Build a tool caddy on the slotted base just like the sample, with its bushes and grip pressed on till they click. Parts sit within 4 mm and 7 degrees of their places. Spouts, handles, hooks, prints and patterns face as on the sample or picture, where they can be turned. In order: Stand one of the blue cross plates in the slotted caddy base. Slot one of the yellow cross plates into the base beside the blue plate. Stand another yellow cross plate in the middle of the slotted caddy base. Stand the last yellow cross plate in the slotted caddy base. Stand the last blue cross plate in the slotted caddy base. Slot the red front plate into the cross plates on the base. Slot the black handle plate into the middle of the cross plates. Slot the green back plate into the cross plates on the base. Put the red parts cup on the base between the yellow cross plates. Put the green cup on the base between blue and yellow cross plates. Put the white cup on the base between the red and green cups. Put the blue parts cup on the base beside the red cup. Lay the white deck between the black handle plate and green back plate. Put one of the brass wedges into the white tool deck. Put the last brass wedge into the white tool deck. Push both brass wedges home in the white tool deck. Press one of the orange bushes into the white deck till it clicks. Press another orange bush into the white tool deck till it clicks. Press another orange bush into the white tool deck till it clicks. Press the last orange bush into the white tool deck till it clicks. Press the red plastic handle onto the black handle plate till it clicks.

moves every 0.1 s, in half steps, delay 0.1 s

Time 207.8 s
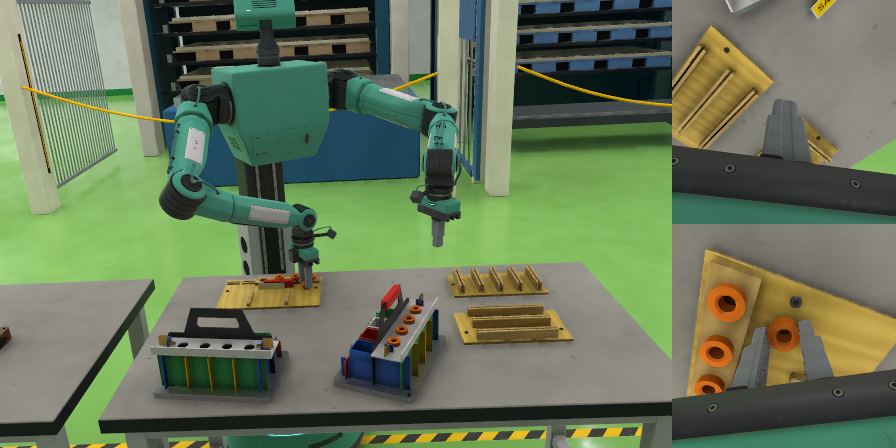C520 R470699663500600500548500412028e398608616 L559648608498600499446500584000e575585701

hold
R500478502
R498456500
R491442489498502500500
R483436476500506500500
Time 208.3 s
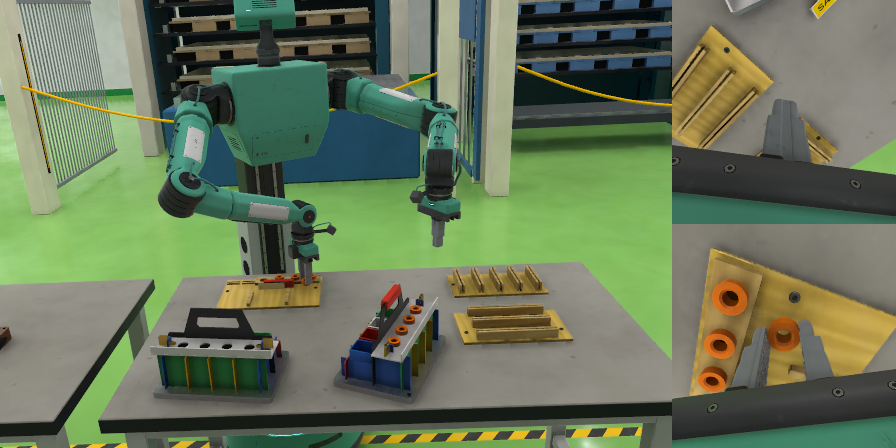C520 R470693663501600500548499412028e396603614 L559648608498600499446500584000e575585701

R471432454500508500500e452442480
R461434435500510500500
R456438427500512500500
R454442424500514500500
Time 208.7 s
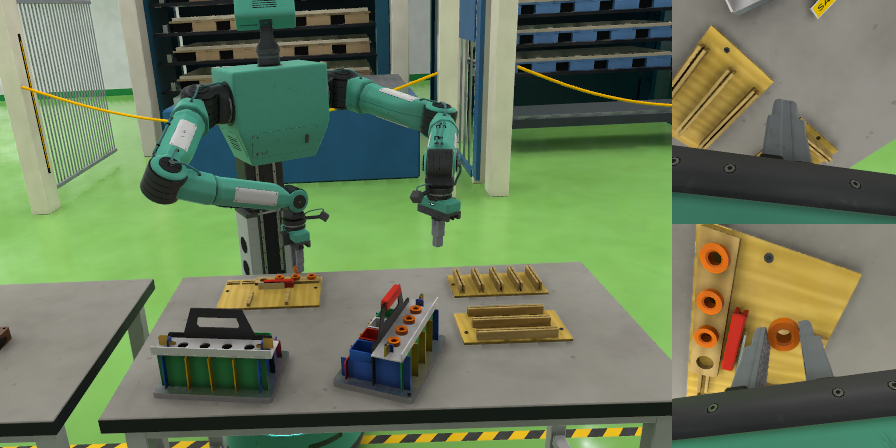C520 R462677648501600499541499409028e382591611 L559648608498600499446500584000e575585701

R452446422500514500500
R453450420500512500500
R453454418500512502500
R453456418500514502500e436458513
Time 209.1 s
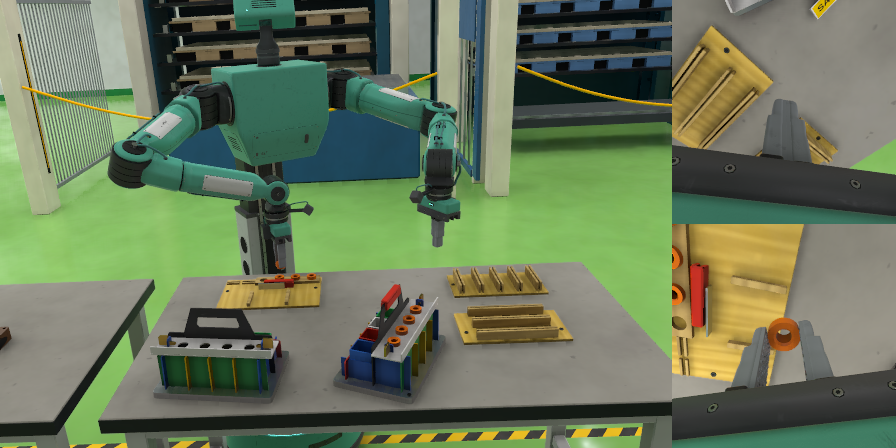C520 R453667632501600500533499406028e364581613 L559648608498600499446500584000e575585701

R451458418500514500500e444460516
R451460416500514500500
R451462416500514500500
R449466416500514502500
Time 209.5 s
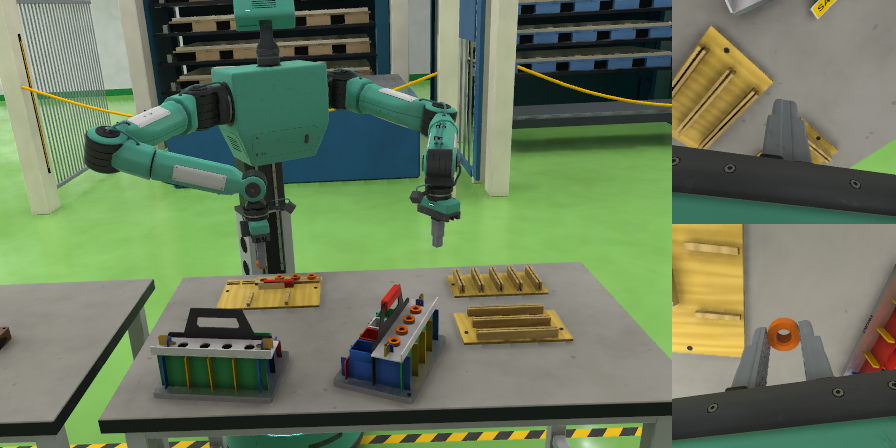C520 R441657611501600500521500402028e351573618 L559648608498600499446500584000e575585701

R449468414500514502500
R449470414500516500500
R451472414498516500500
R452476412498514500500e487486507
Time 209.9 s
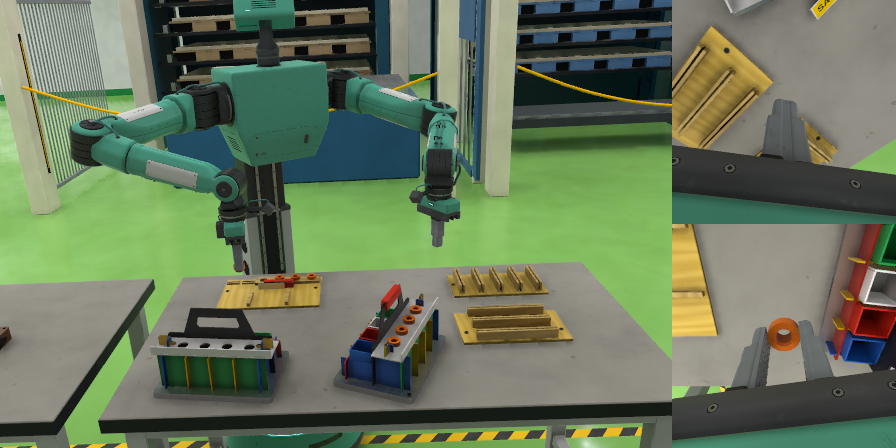C520 R430651593501600500511500401028e343571622 L559648608498600499446500584000e575585701

R450480412500514500500
R450484412500514502500
R448492410498516502500
R450500410498516500500
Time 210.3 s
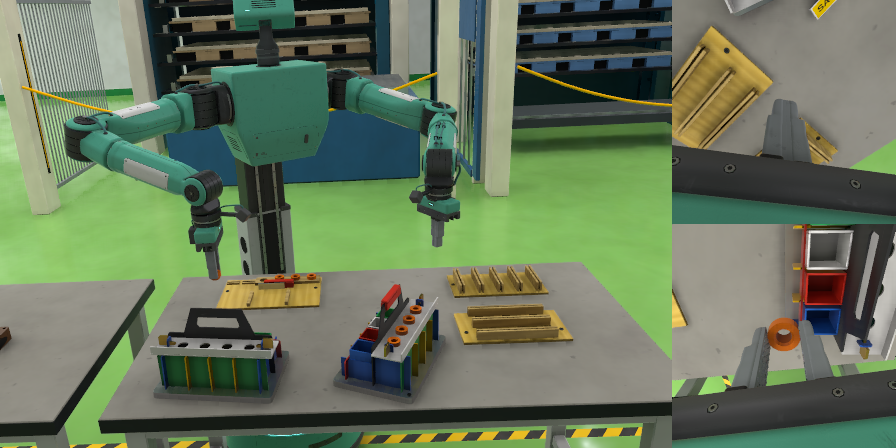C520 R417648570501600500498500400028e342569622 L559648608498600499446500584000e575585701

R451514414500514500500
R455530420498512500500
R465548436498510500500
R475562453498508502500
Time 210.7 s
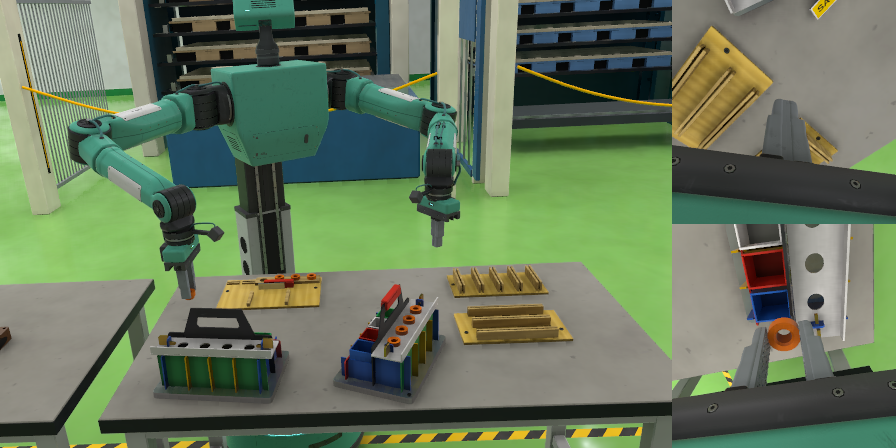C520 R408652553501600500489500401028e346573620 L559648608498600499446500584000e575585701

R487572476498506502500e538528482
R497572494
R500556502
R502536504
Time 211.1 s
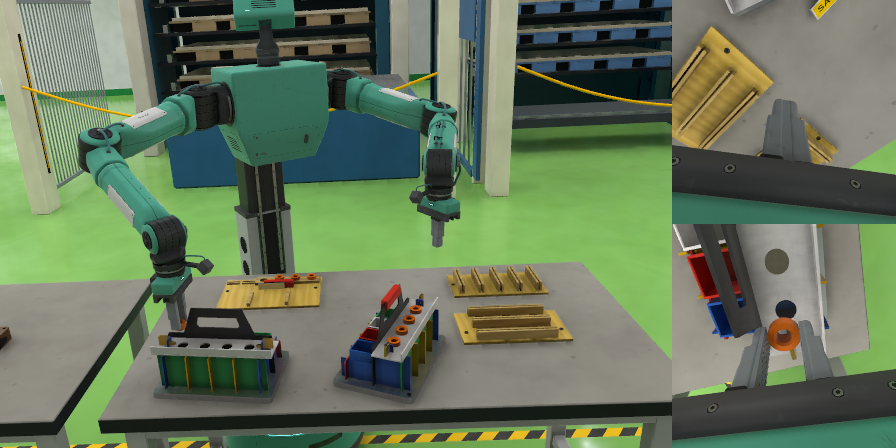C520 R405668548500600500485500401028e352578618 L559648608498600499446500584000e575585701

R502516504
hold
hold
hold
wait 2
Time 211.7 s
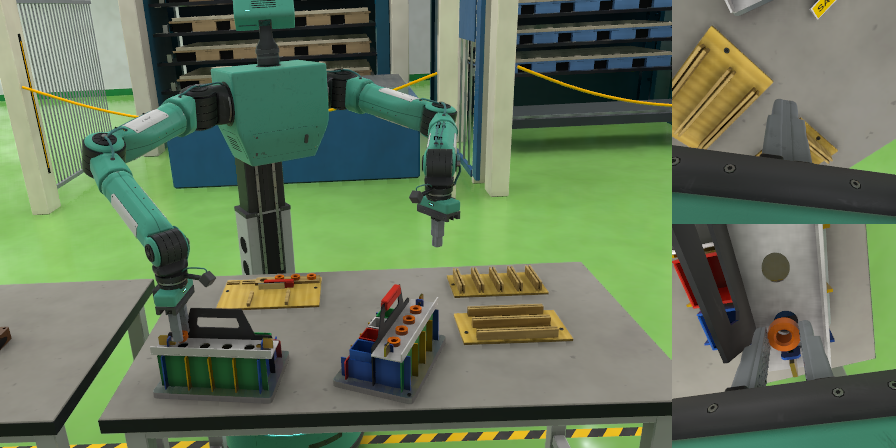C520 R405672548501600500486500401028e352579618 L559648608498600499446500584000e575585701

R502496504
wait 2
R500506500
R498514498
R500516500
R502514502
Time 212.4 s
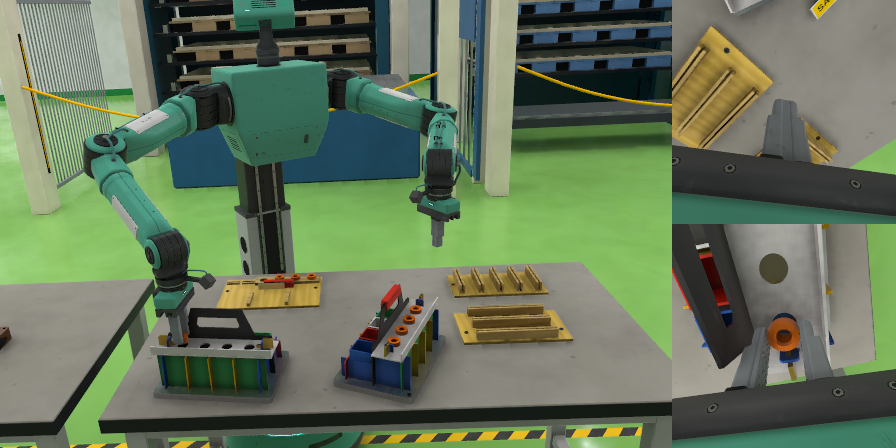C520 R405674547500600500486500401028e354581617 L559648608498600499446500584000e575585701

R500514504
R497516506
R497520506
R495530507
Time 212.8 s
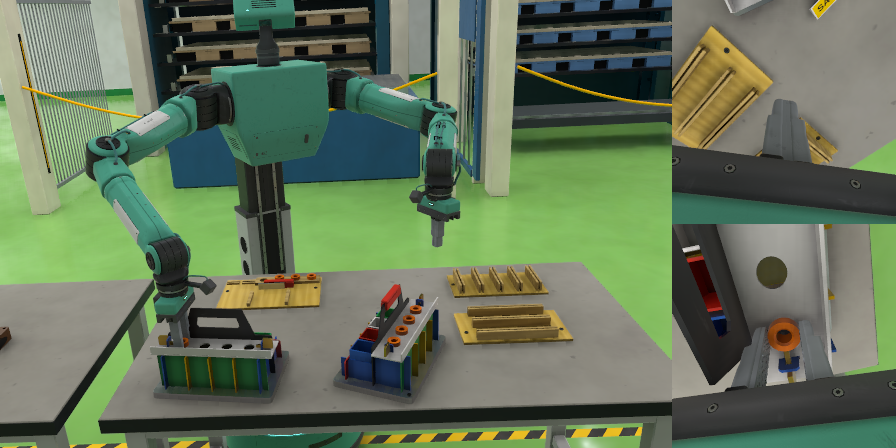C520 R405676547501600499485499401028e354582617 L559648608498600499446500584000e575584701

R495536509
R495540509
hold
hold
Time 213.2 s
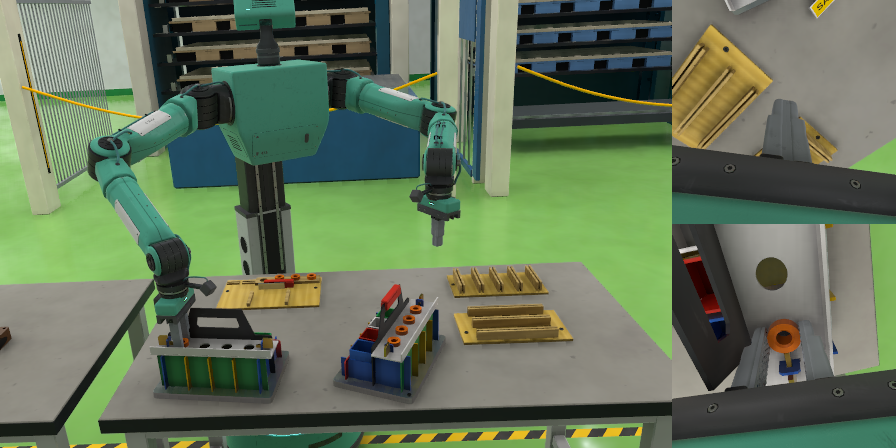C520 R405677547501600498485499401028e355583617 L559648609498600499446500584000e575585701

R495530507
R497520508
R497510506
R498504504
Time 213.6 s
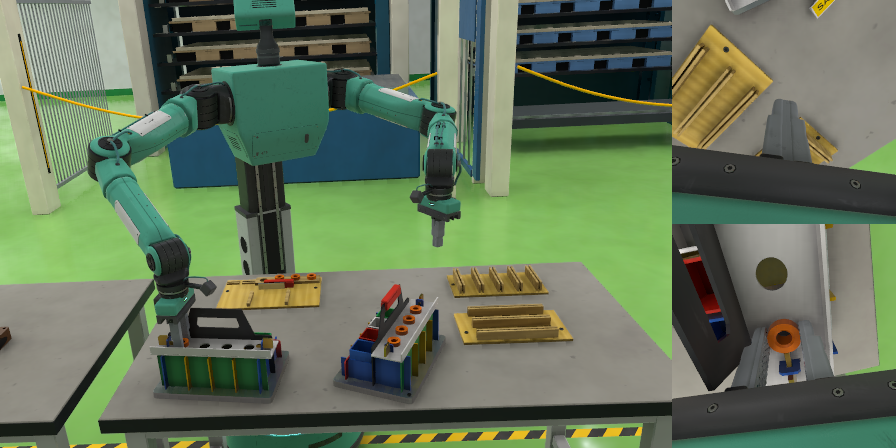C520 R405677547501600499485499401028e355583617 L559649608498600499446500584000e575585701

R498502504
hold
hold
hold
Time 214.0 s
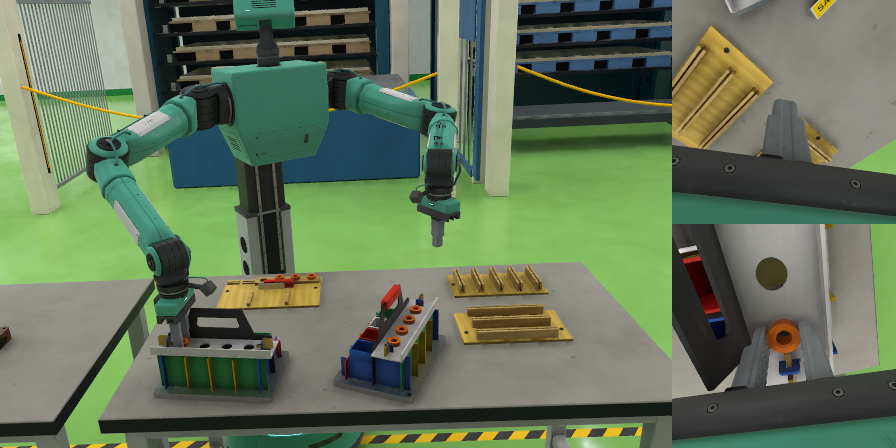C520 R405677547500600499485499401028e354582617 L559648608498600499446500584000e575585701

R500498504
R500494504
R500490504
R500486504
hold
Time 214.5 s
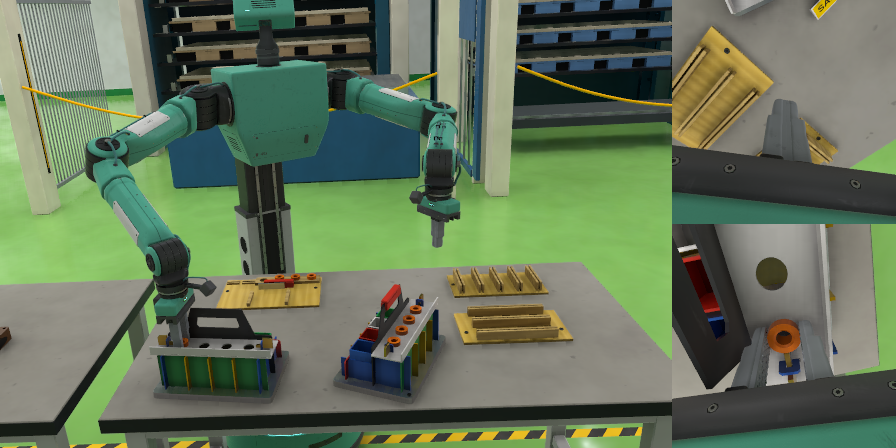C520 R405677547500600500486500401028e354582617 L559649608498600499446500584000e575585701

hold
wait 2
R502490504
R502492504
R500496504
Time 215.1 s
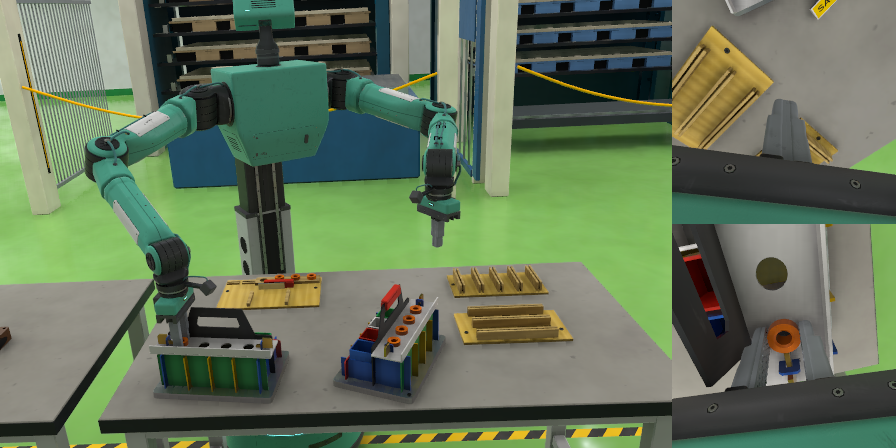C520 R405676547500600500485500401028e354582617 L559648608498600499446500584000e575584701

R498500504
R498500504
R497500506500500500510
R499500506500500500507
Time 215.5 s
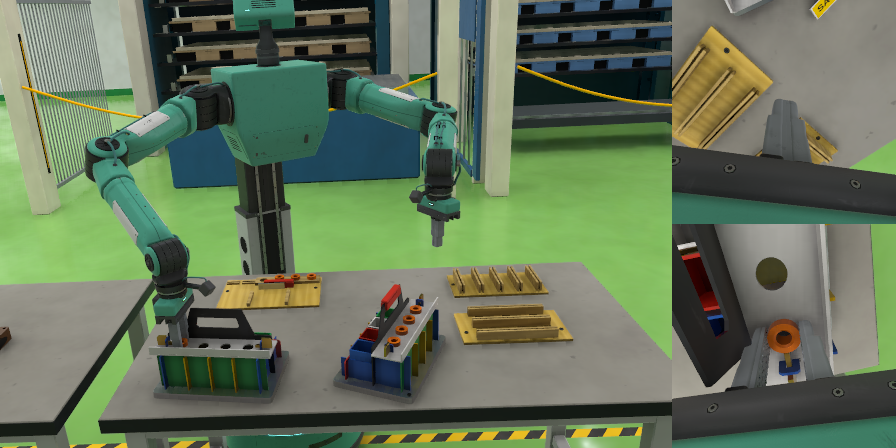C520 R405677547501600499486499401035e354582617 L559648608498600499446500584000e575584701

R500500504
hold
hold
hold
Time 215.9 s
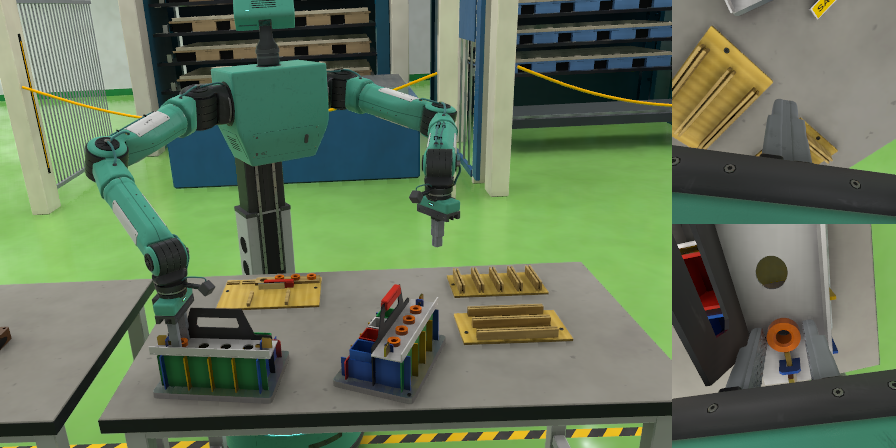C520 R404677548501600499485499401034e354582617 L559648608498600499446500584000e575585701

hold
R500478504
R500452504
R502424504
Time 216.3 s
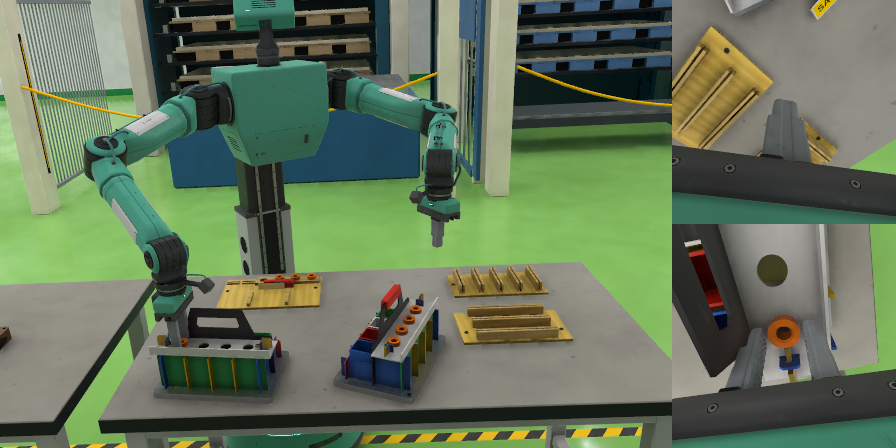C520 R404670548501600499486499401035e352580618 L559649608498600499446500584000e575585701

R501408506e486460502
R501416510
R504430517500502500500
R514450538500508500500
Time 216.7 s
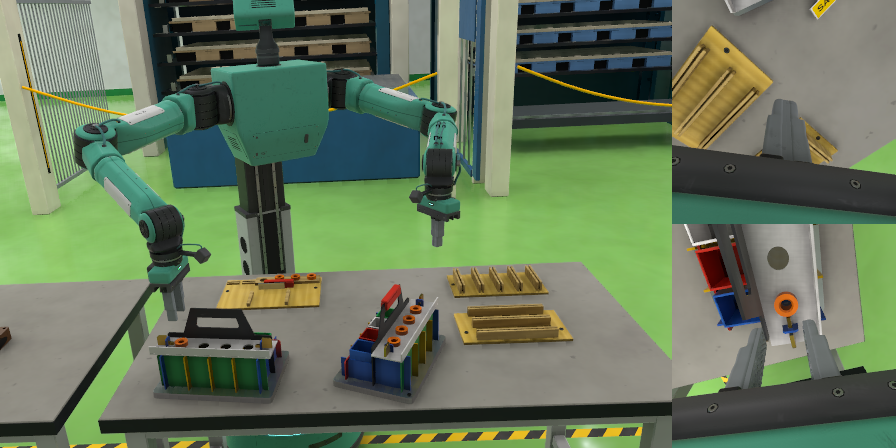C520 R405655549501600499485499401035e347573620 L559648608498600499446500584000e575584701

R521466563500514502500
R529484586502518502500
R533496598500522500500
R535508603500522500500
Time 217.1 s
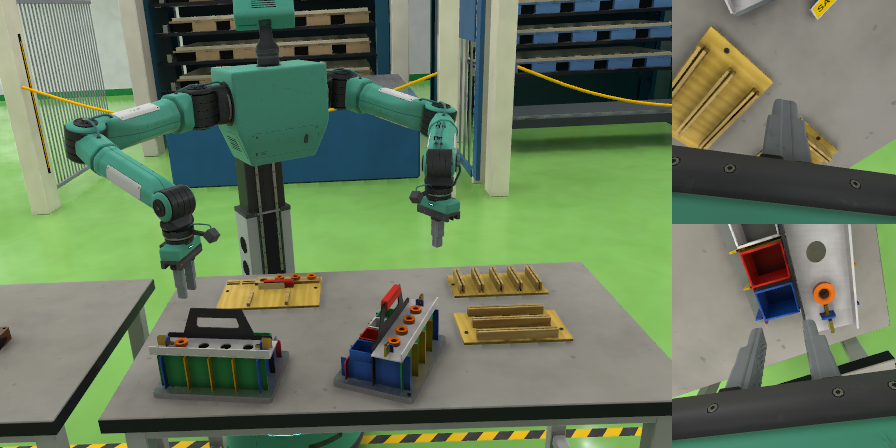C520 R411651566500600499472499404035e340570624 L559648608498600499446500584000e575585701

R535516603500522500500
R535522603500522500500e496504504
R535524603502522500509e500504500
R535526601502522500500e504508496
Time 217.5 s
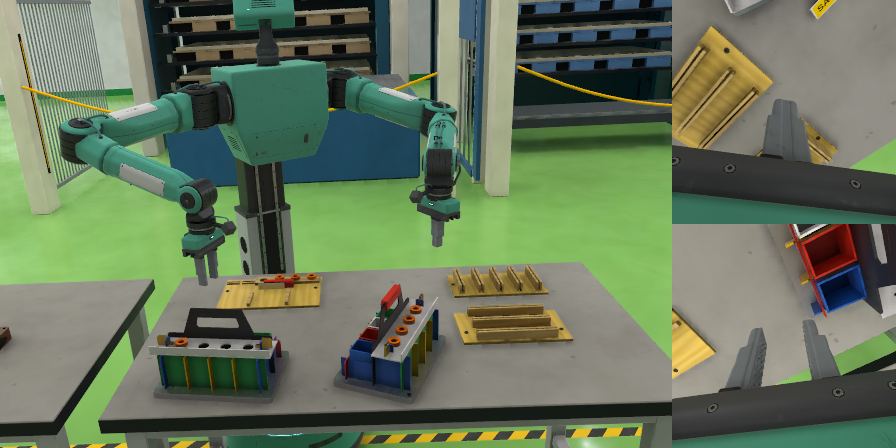C520 R418656588500600499456499410042e337571626 L559648608498600499446500584000e575584701

R533528598500522500500
R533528598500522500500
R535530601500522498500
R535532601500522500500
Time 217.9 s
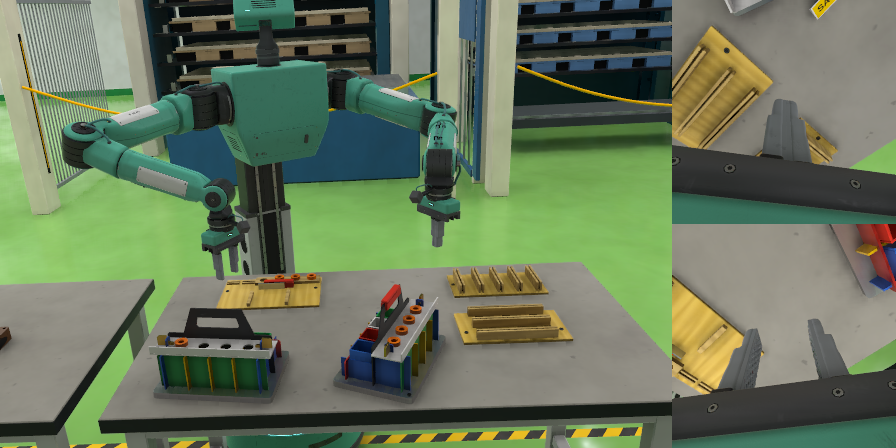C520 R427664613501600499440499420044e339575625 L559648608498600499446500584000e575585701

R533534598500522500500
R533534596500522500500e538530480
R533534596500522500500e547534479
R533534596500522500500e551540480
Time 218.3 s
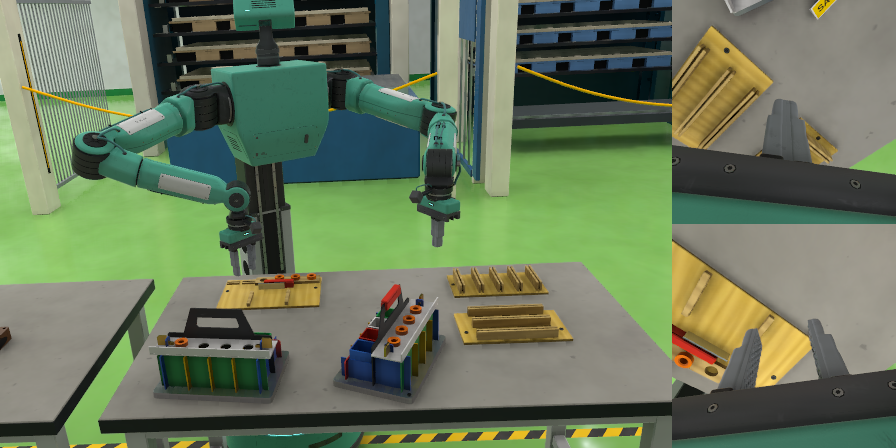C520 R433671631500600499429499430044e347582621 L559648608498600499446500584000e575585701

R533536598500522500500e554550482
R533536596500522500500e560556485
R533536596500520500500e564558487
R533538596500520498500
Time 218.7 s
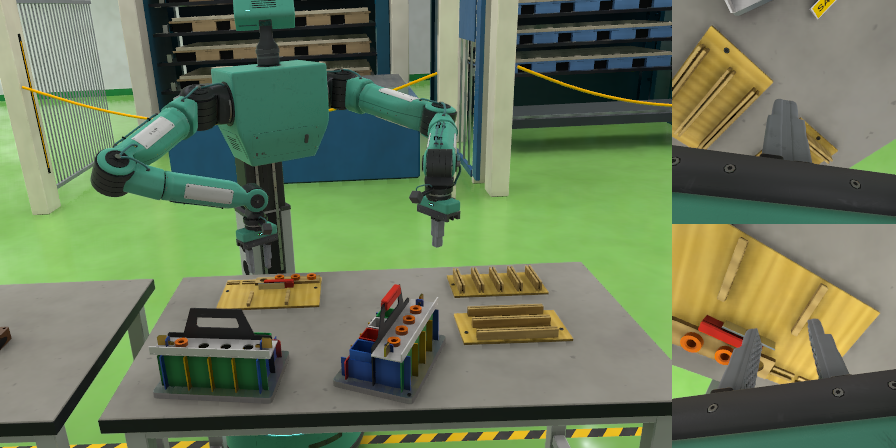C520 R441679653500600499418500442044e360594618 L559648608498600499446500584000e575585701

R532538592500520500500
R529534584500520500500
R524530571500516500500
R516522554500512500500
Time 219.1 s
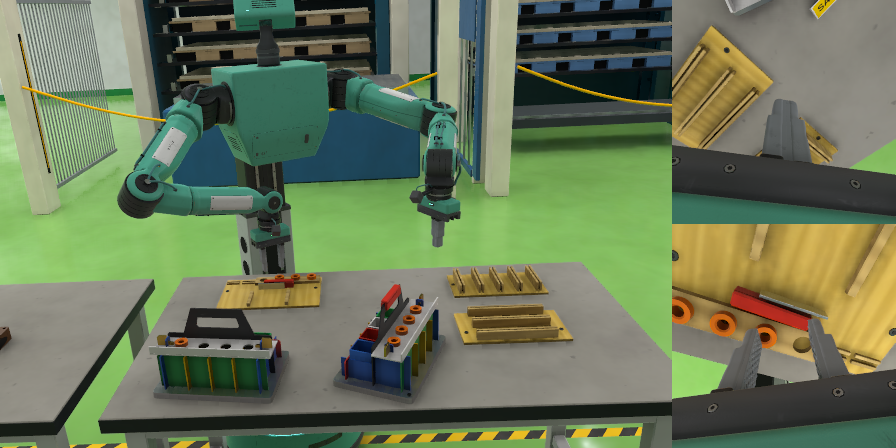C520 R447687671500600499411500454044e373610620 L559648608498600499446500584000e575585701

R510514535500508500500
R506506517
R501500506
hold
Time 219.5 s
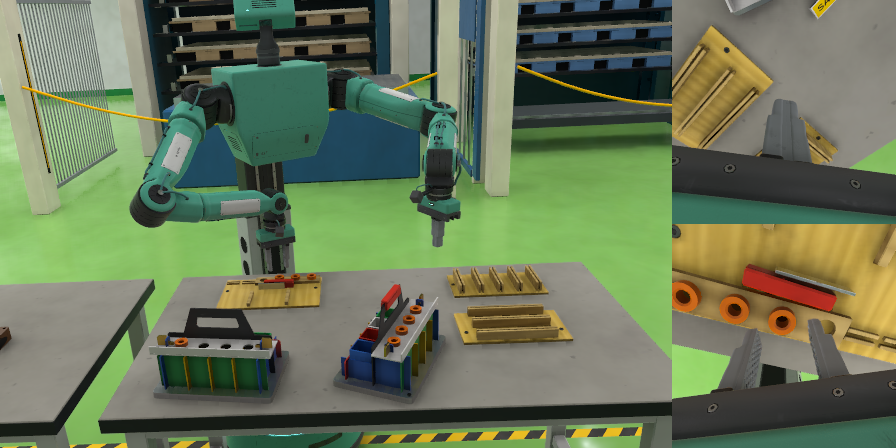C520 R449689676500600499409500458044e377614621 L559648608498600499446500584000e575585701

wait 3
R498500502
R496502500
Re500494496
R500498502
hold
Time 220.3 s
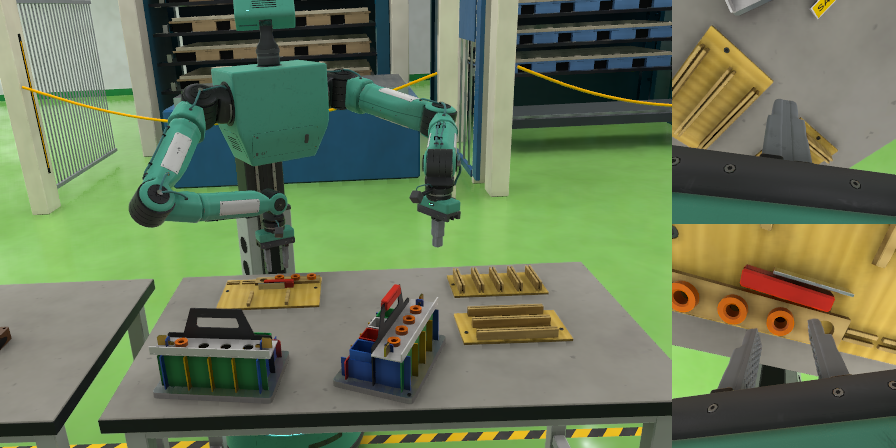C520 R448690675500600499409500458044e377613621 L559648608498600499446500584000e575585701

hold
R499512506
R501524508500500498500
R501530508
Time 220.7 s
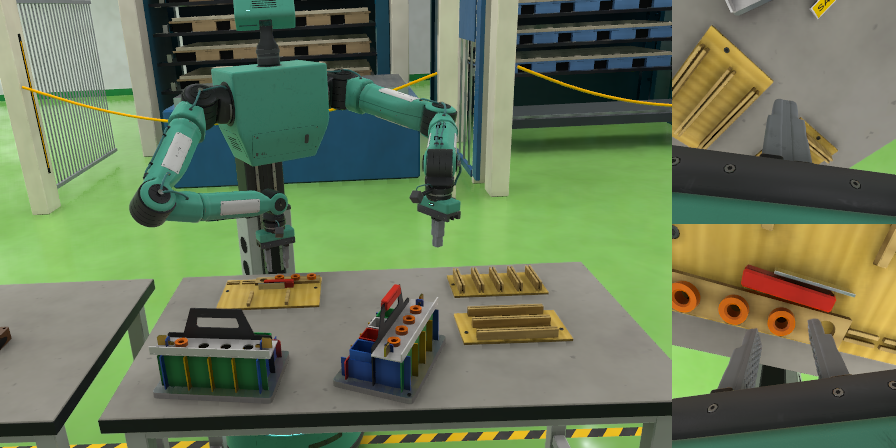C520 R449692676501600500409500458044e377615622 L559648608498600499446500584000e575585701

R501532506
R502526504
R500518502
R500508502
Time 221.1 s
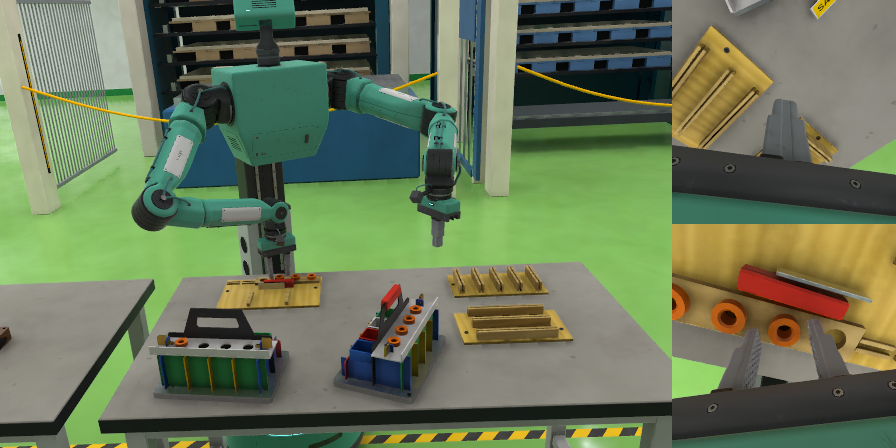C520 R449698677501600500409501458044e377618623 L559648608498600499446500584000e575585701

R500502502
hold
R498498502500500500460
R498498502500500500460
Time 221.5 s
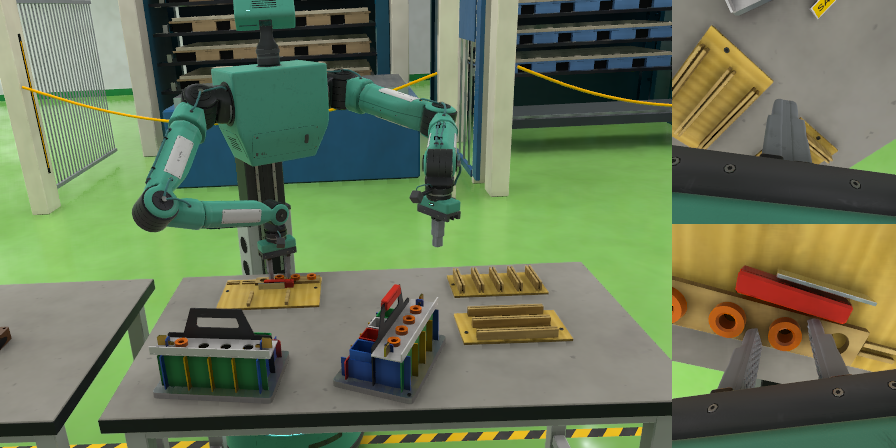C520 R449699677501600500409501458043e377618624 L559648608498600499446500584000e575585701

R500500502500500500460
R500500500500500500490
R500500502500500500490
R500500502500502500490e506494497
hold
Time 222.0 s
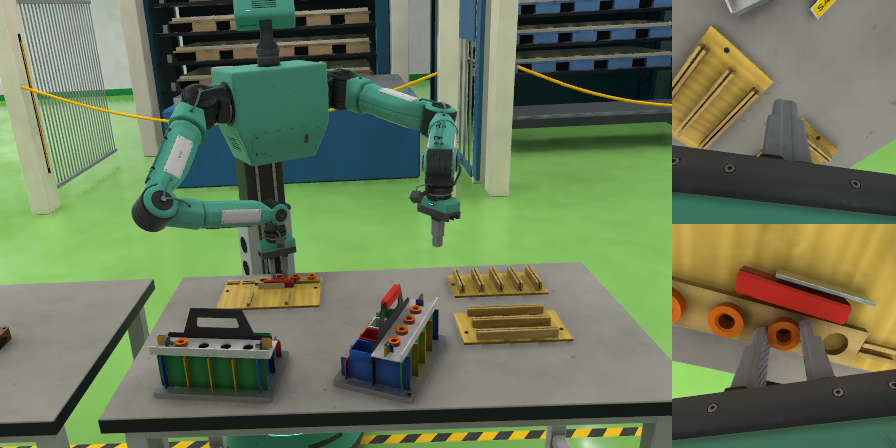C520 R449699677501600500409501458028e377617623 L559648608498600499446500584000e575585701

hold
hold
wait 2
R500476502
R498452498500498500500
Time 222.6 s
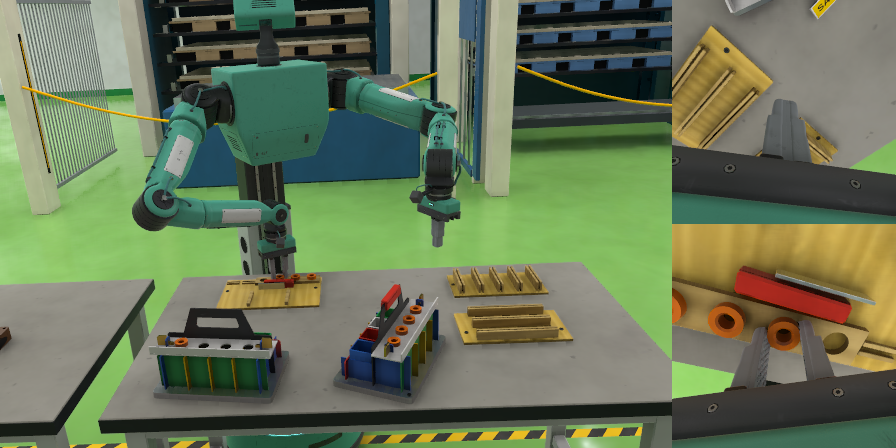C520 R449698677501600500409501458028e377617623 L559648608498600499446500584000e575585701

R496434485500496500500
R491426471500492500500
R484426446500488500500e467428474
R480430425500484500500e453412474
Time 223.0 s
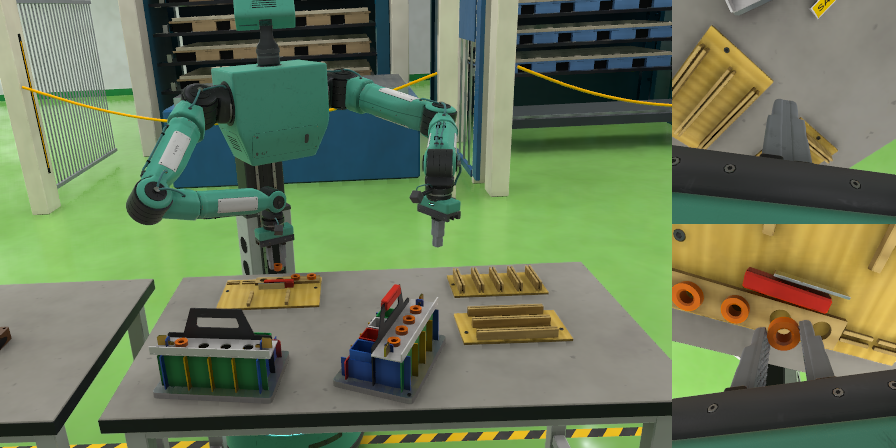C520 R448683672501600500411501454028e372605618 L559648608498600499446500584000e575585701

R477438415500480500500
R476444411500480500500
R476452409500480502500
R476456407500478502500
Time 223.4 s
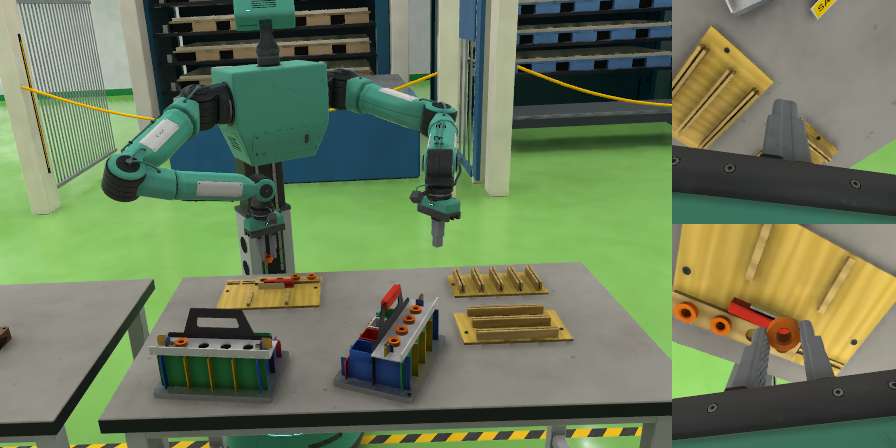C520 R442669649501600500420501440028e358588617 L559648608498600499446500584000e575585701

R477458405500478500500
R477460403500478500500
R475464403498478500500e464458512
R475468401498478500500e471464511
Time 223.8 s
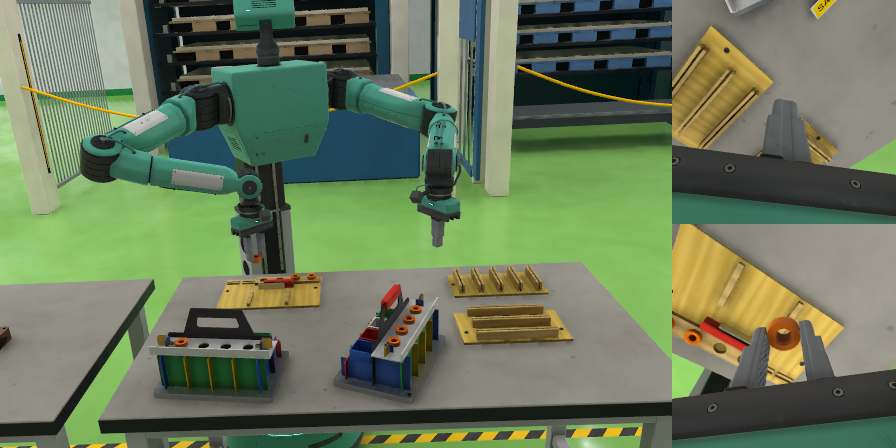C520 R437661630501600500430501429028e347578620 L559648608498600499446500584000e575585701

R477470401500478500500e477474509
R477470401500476500500e485480506
R475472399500476500500e492482503
R475476401498478500500
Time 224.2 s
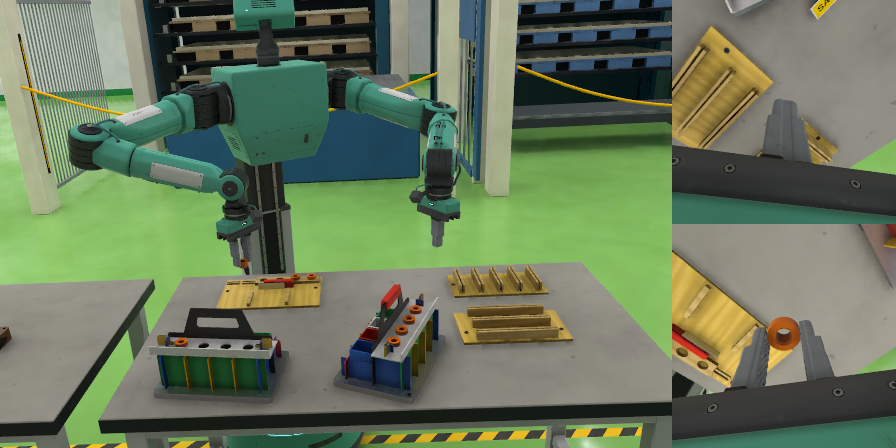C520 R432655607501600501443501418028e342573622 L559649608498600499446500584000e575585701

R475478399498476500500
R475482399500476500500
R475484399500478500500
R475488397498476500500
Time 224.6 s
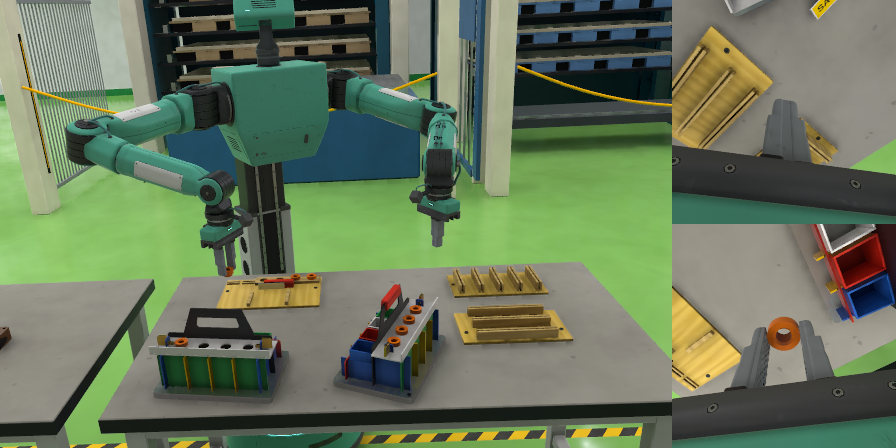C520 R426651583501600501458501409028e343571621 L559648608498600499446500584000e575585701

R475494397498476500500
R477500399498476500500
R479512403498478500500e549506475
R480524411498480500500
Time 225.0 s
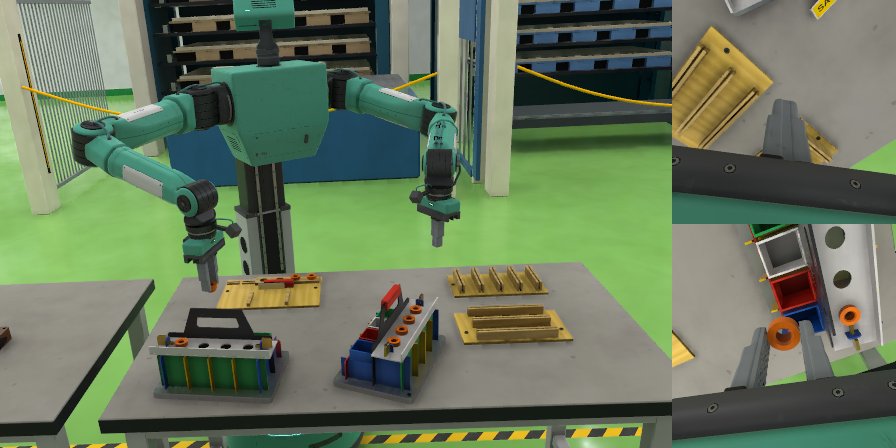C520 R420650560502600501475501403028e351572618 L559648608498600499446500584000e575585701

R485538436498484500500
R492552463498490502500
R498564486
R500570500
